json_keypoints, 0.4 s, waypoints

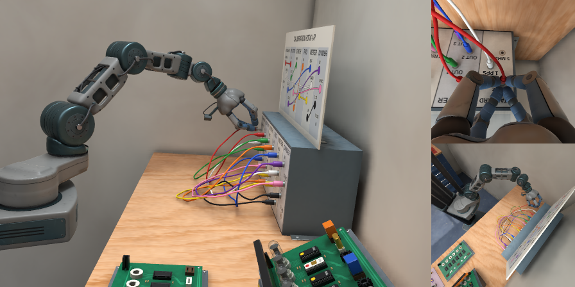R 793 209 183, 71 -25 -66, 67 52 53, 8, tips 0 -18 156, 18 0 157, 0 9 152, -10 0 152. Base. Camera 87 -1054 447, 40 89 -23, 92 -39 6
{"arm": {"points": [706.9, 238.4, 261.2, 783.1, 201.2, 175.1, 801.9, 215.9, 190.0], "thumb": [0.0, -17.8, 156.2], "index": [18.2, 0.0, 156.9], "middle": [0.0, 9.4, 152.4], "ring": [-9.8, 0.0, 152.3]}, "base": [0.0, 0.0, 0.000]}

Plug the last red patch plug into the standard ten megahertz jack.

{"arm": {"points": [718.3, 232.3, 254.0, 803.4, 195.4, 177.3, 815.9, 206.1, 188.6], "thumb": [0.0, 7.4, 141.0], "index": [-19.4, 0.0, 129.7], "middle": [0.0, -17.1, 132.2], "ring": [16.7, 0.0, 132.2]}, "base": [-0.1, 0.0, 0.001]}
